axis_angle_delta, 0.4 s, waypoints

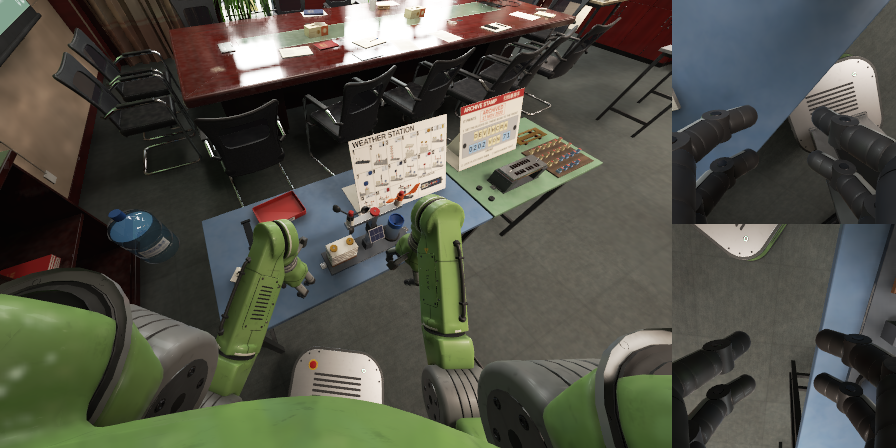R 378 -160 200, 0 0 -100, 77 64 0, 46, tips 18 -31 147, 18 31 146, -18 31 146, -18 -31 146. L 316 152 165, 0 0 -100, -35 -93 0, 38, tips 18 27 147, 18 -27 147, -18 -27 147, -18 27 147. Base. Camera 104 10 805, 56 6 -83, 10 -99 0

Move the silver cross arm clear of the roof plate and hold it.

right position: 0.0 -0.1 0.0; rotation: 0.19 -0.98 0.01 0.1; gripper: 4.6; thumb: 0.0 0.0 0.0; index: 0.0 0.0 0.0; middle: 0.0 0.0 0.0; ring: 0.0 0.0 0.0
left position: 0.0 -0.1 0.0; rotation: 0.27 -0.96 0.04 0.1; gripper: 3.8; thumb: 0.0 0.0 0.0; index: 0.0 0.0 0.0; middle: 0.0 0.0 0.0; ring: 0.0 0.0 0.0
base: 3.4 2.0 -6.8
